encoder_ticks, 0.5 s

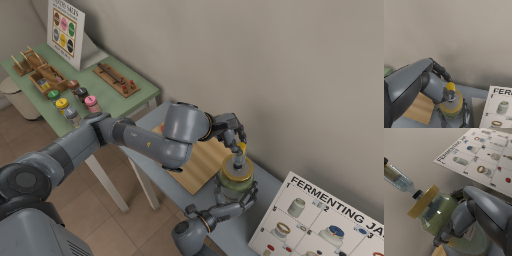R joints 63 24 -111 95 -24 -97 -146, 543 62 909, 81 59 -8, 59 -81 1, 96, tips 17 -13 122, 29 107 123, 6 106 124, -18 105 121. L joints 46 46 -38 131 35 -102 115, 553 75 1094, 24 -47 -85, -79 -60 11, 9, tips 17 -28 124, 25 -62 125, 6 -45 65, -13 -42 58. Torso joints 656. Base. Camera 244 -160 1630, 36 52 -77, 78 -62 -6
2764,2323,781,3126,1770,949,390,96,17,-13,122,29,107,123,6,106,124,-18,105,121,2570,2573,1618,3543,2442,889,3360,9,17,-28,124,25,-62,125,6,-45,65,-13,-42,58,656,0,0,2048

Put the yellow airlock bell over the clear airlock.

2764,2324,781,3126,1771,949,391,88,16,18,125,34,89,128,9,89,125,-25,94,123,2566,2573,1614,3542,2436,894,3361,0,18,-31,123,25,-59,124,6,-45,65,-13,-42,59,656,0,0,2048
